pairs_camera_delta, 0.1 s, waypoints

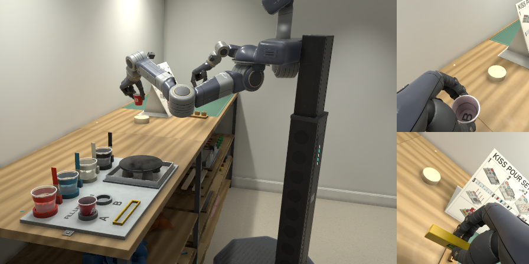R 2 -244 2009, -4 95 30, -96 -11 24, 11, tips 15 30 124, 24 55 126, 6 57 125, -10 43 56, -22 42 51. L -270 -161 1664, 26 74 62, 78 21 -58, 36, tips 14 -20 124, 24 -71 125, 6 -71 125, -10 -43 56, -22 -42 51. Base. Camera 538, 4 -96 -29

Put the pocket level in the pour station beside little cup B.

R: position x=+2 y=+0 z=+8 rotation rx=-0.5 ry=-0.1 rz=+0.2 grip=-11 thumb thumb_x=+2 thumb_y=+13 thumb_z=-4 index index_x=-2 index_y=-7 index_z=-3 middle middle_x=+0 middle_y=-4 middle_z=-2 ring ring_x=+0 ring_y=-1 ring_z=+0 little little_x=+1 little_y=+0 little_z=+0 | L: position x=+2 y=-4 z=+7 rotation rx=-0.2 ry=-0.1 rz=+0.1 grip=-14 thumb thumb_x=+1 thumb_y=-10 thumb_z=-2 index index_x=-1 index_y=+5 index_z=-1 middle middle_x=+0 middle_y=+3 middle_z=-1 ring ring_x=+0 ring_y=+1 ring_z=+0 little little_x=+0 little_y=+0 little_z=+0 | base forward=-5 left=+21 turn_left=+0.8
